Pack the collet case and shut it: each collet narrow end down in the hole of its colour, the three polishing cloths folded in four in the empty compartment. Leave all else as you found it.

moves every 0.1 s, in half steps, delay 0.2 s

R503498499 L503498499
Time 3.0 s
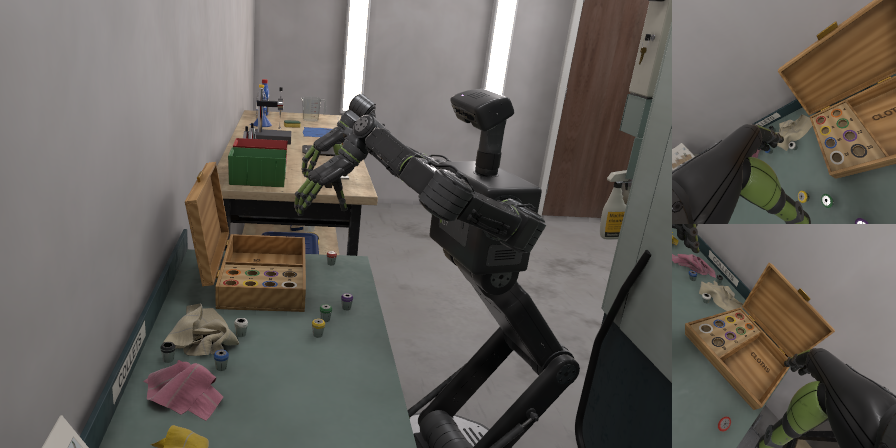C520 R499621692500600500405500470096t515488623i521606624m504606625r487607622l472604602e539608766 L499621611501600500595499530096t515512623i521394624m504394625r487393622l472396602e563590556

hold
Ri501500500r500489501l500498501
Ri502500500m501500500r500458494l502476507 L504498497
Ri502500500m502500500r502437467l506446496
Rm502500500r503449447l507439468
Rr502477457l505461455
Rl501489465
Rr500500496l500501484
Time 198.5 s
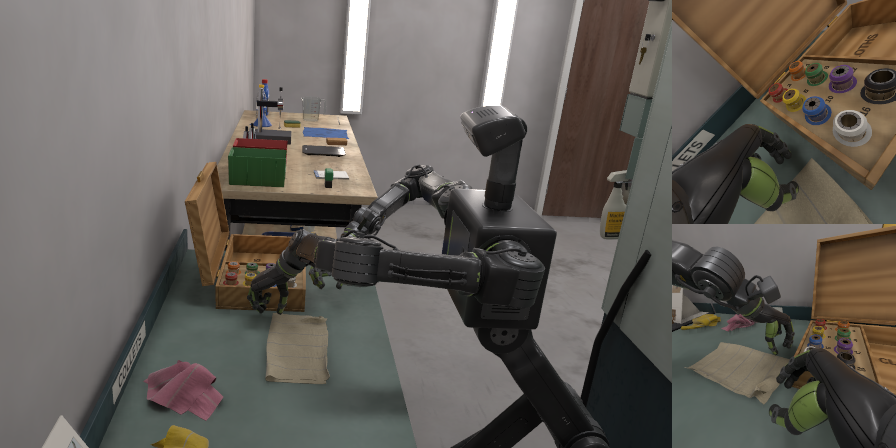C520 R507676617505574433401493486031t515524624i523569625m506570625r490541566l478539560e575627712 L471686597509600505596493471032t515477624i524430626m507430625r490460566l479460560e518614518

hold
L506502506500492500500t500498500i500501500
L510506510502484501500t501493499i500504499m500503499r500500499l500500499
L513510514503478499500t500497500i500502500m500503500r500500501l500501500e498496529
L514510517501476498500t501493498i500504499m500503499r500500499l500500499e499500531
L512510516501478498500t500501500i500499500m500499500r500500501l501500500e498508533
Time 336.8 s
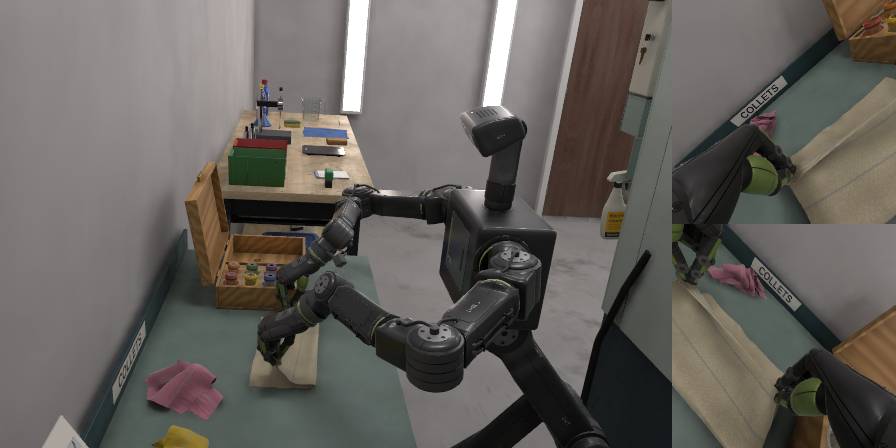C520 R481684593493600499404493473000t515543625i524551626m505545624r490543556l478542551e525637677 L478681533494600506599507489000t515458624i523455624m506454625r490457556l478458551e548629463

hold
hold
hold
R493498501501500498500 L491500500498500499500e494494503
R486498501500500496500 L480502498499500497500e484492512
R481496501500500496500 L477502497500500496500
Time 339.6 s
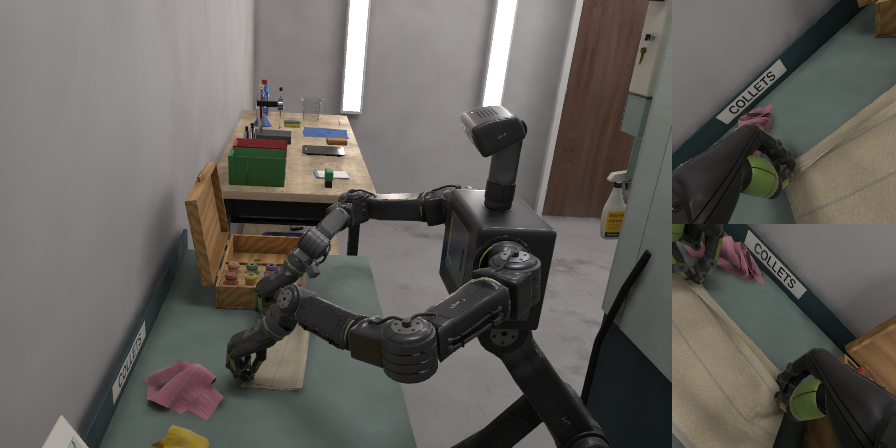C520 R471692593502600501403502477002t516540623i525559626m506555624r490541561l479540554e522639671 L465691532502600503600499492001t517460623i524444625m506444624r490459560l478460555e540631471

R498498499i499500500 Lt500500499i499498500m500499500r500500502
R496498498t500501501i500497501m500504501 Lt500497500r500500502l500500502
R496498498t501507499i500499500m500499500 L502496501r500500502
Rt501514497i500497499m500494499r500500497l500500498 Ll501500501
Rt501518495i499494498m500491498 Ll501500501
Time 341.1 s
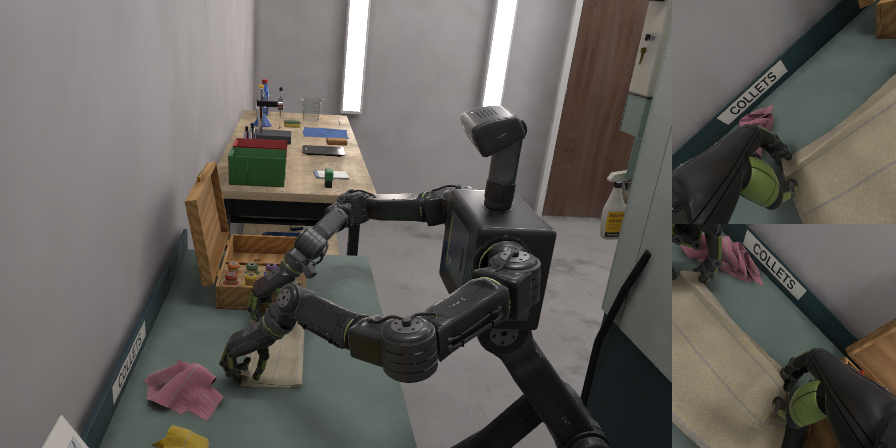C520 R469692593502600501403502477016t515534624i524566625m506564624r490541559l479540554e522638670 L464690532502600503600499492029t515475624i523431625m506431625r490460566l479461560e539631471

R498466504t500488500i500506500r499500504l500500503 L504470497
R498456504t500492500m500505500r500500502 L507462499
R502450505r500500502l500500502 L514458503500502500500
R503448506499498502500 L519458510500504500500
R507448508499496502500l500499501 L527460517501506498500
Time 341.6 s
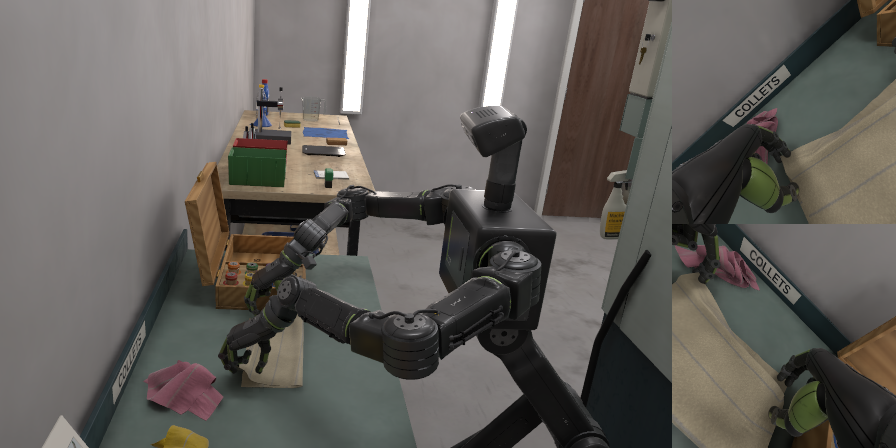C520 R468685593502600501403502477038t515521624i524574625m506574626r490541564l478540558e521635671 L465685531501600503600499492036t515479624i523427625m506427625r490460566l479461560e540628470

R509452509499496502500 L530462521503506499500
R509452509 L531464519502506501500
R508460507500498500500l501499501 L524470515500506500500
R504472505500496500500 L517478511501504498500
R503484504 L510486507
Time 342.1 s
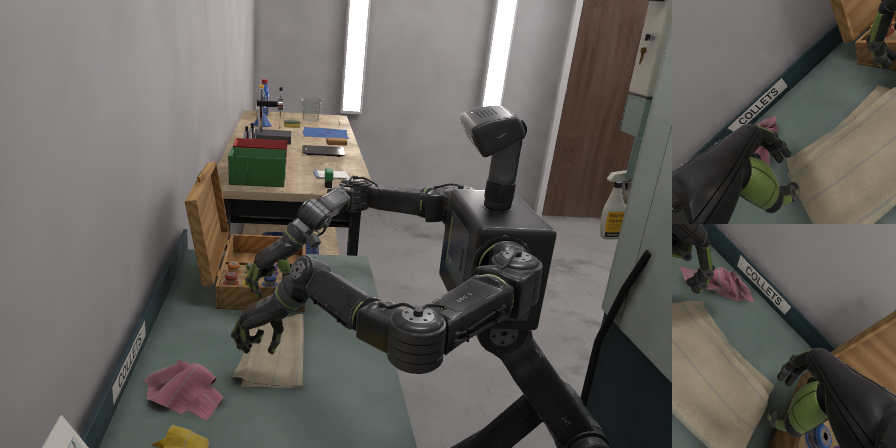C520 R470671595500600500403500474040t515519624i524574625m506574625r490540566l478539559e522628674 L472674536502600505599499487036t515479624i523427625m506427625r490460566l479461560e542624468

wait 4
R502498501
hold
L503500499
hold
hold
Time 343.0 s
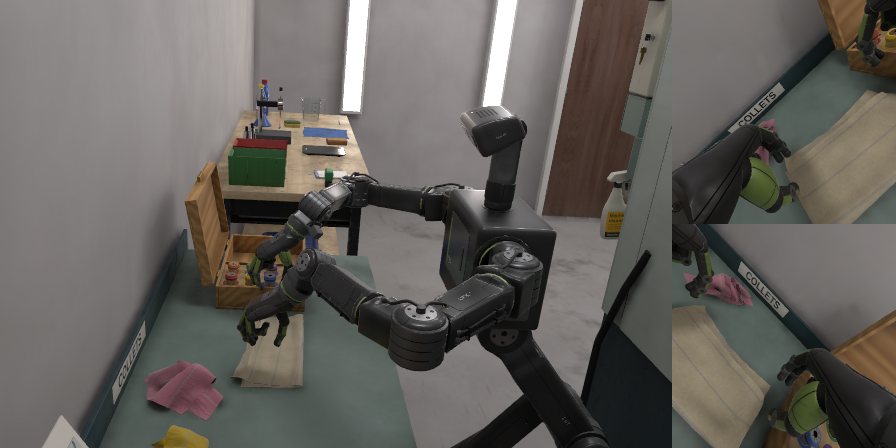C520 R470669596500600500404500473040t515519624i524574625m506574625r490540566l479539560e522627674 L474672537502600505599498486036t515479624i523427625m506427625r490460566l479461560e542623468

hold
R499492506496502500500t500492500i500509500m500508500 L509498516t500499500
R497488514489504499500t500487500i500513500m500513500 L516498534t501491499i500504499m500504499r500500499l500500499
R496484520484506496500 L522500551499498502500t500497500i500504500m500503500r500499500
R494482524480506496500 L528502565501496503500t501491498i500505499m500504499r500499499
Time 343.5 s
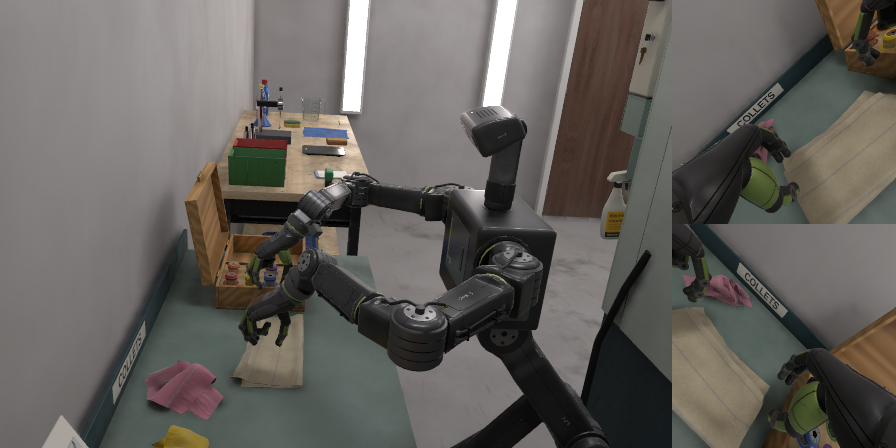C520 R469667597501600497403500474054t515513625i524582625m506581625r490540566l479539560e524627676 L475672540502600505599498486034t515477624i523428625m506428625r490460566l479461560e541623469

R491478529477506497500 L530502575501496503500t500502501i500501501m500501501r500500501
R489476533476506494500 L531504581t500493499i500503500m500503500r500500499
R489476533474508493500 L530508582499496502500t499504501i500499500m500499501r500500501l500500501
R491478534473508495500 L525510584499494502500i500499500
R492480536472508496500 L520512586502492501500
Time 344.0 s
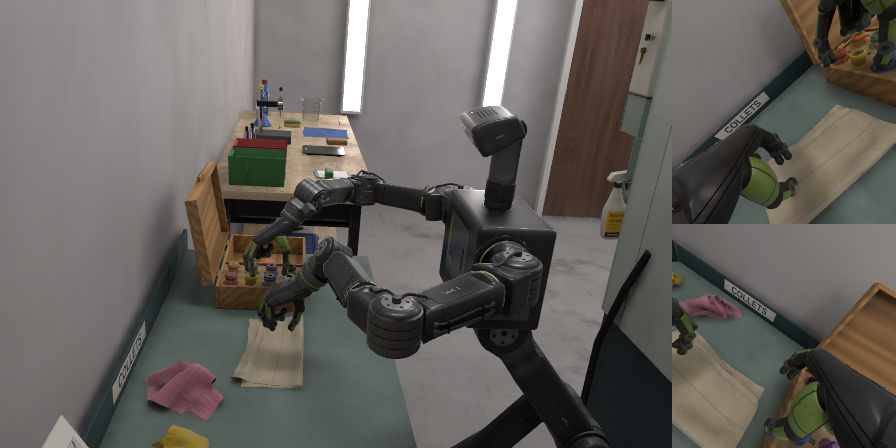C520 R466662604505597475402500481066t515506624i524587625m506587625r490540566l479539560e530629685 L483674560500600505599500489023t515470623i523433625m506432625r490460566l479461559e531625481

R492482539474508497500 L518516585502492501500
R491484541475508496500 L516518584500492500500
R493486542475508496500 L514518583500492500500
R493486542474508497500 L513520577499494502500
R494486540476506498500 L514522571501494503500
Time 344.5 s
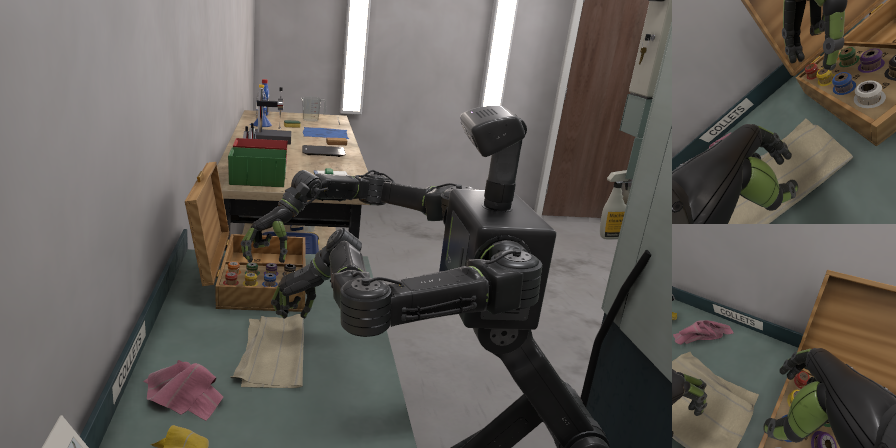C520 R464658614506588452401500489066t515506624i524587625m506587625r490540566l479539560e539631694 L487678583499600505600501497029t514475624i523431625m506430625r490460567l478461560e521628503

R496488532480504498500 L511526556
R498490521485504499500 L508530536
R498494512489504499500 L506524519
R498496508494502499500 L504516509
L503506504500500500500
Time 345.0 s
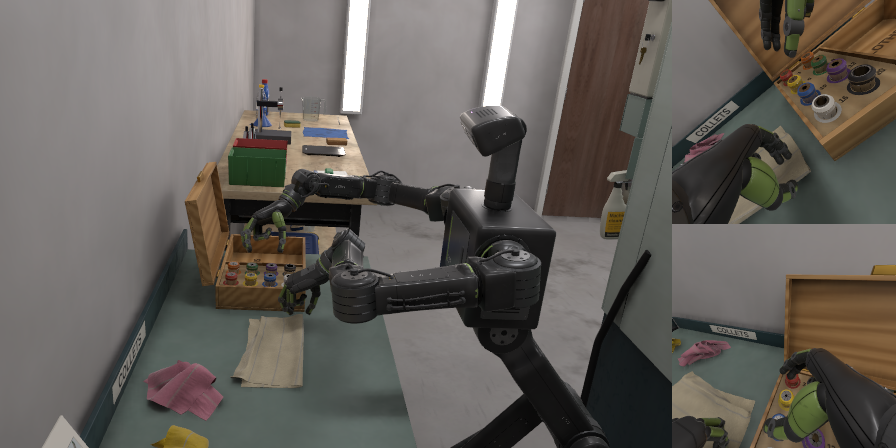C520 R462655622504578437400500493066t515506624i524587625m506587625r490540566l479539560e546633699 L490686597498600505600502499029t514475624i523431625m506430625r490460567l478461560e519632517

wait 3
R504496497
hold
L500496496
hold
L502496496
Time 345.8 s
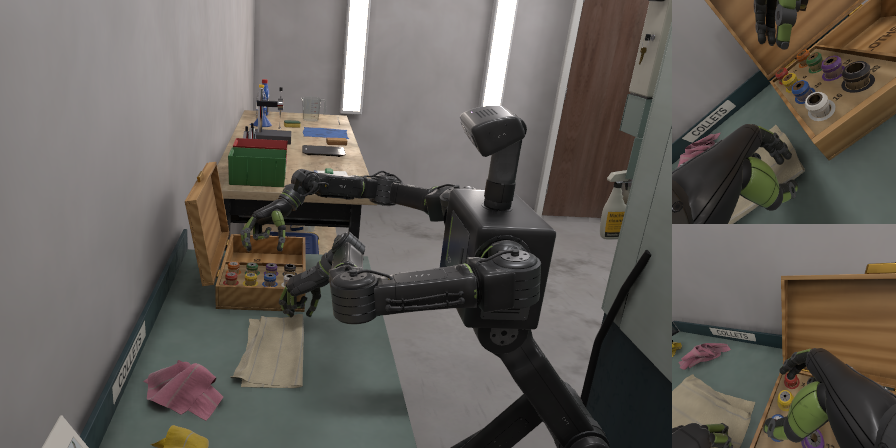C520 R462655623504577437400500494066t515506624i524587625m506587625r490540566l479539560e546633699 L490687598498600505600502499029t514475624i523431625m506430625r490460567l478461560e519633517

hold
hold
L501506498
L501512498
L501516498
L501514498
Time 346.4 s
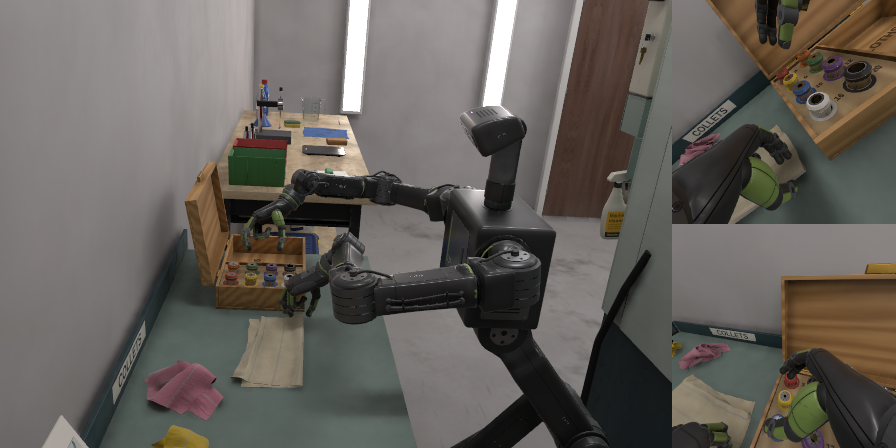C520 R462655623504577437400500494066t515506624i524587625m506587625r490540566l479539560e546633699 L489688597498600505600502499029t514475624i523431625m506430625r490460567l478461560e519633517

L501514498
L501514498
L501512498
hold
L504504497
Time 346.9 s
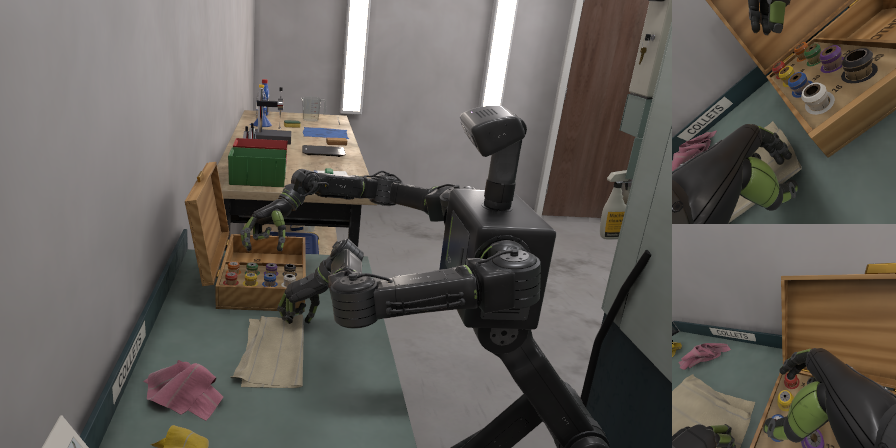C520 R462655623504577437400500494066t515506624i524587625m506587625r490540566l479539560e546633699 L489692598498600505600502499029t514475624i523431625m506431625r490460567l478461560e519635518

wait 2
L501504498t501495500i500505500m500504500
L499504497
L499504497i500505500m500504500
L499504497t500496500i500505500m500504501
Lt500497500i500505500
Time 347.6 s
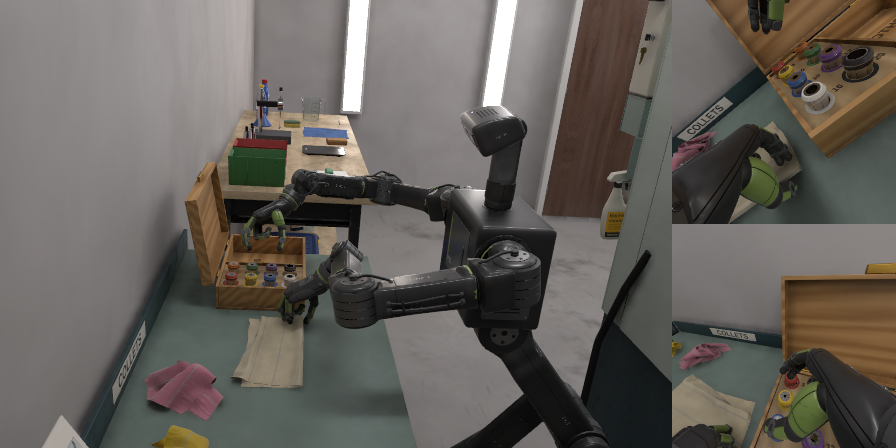C520 R462655623504577437400500494066t515506624i524587625m506587625r490540566l479539560e546633699 L488692598498600505600502499021t515471624i523435625m506435625r490460567l478461560e519635517

L501504498t500497500i500505500m500504501
L499504497t500496500i500505500m500504500
Lt500495500i500505500m500505500
L499504497t500495500i500506500m500505500
Lt500495500i500506500
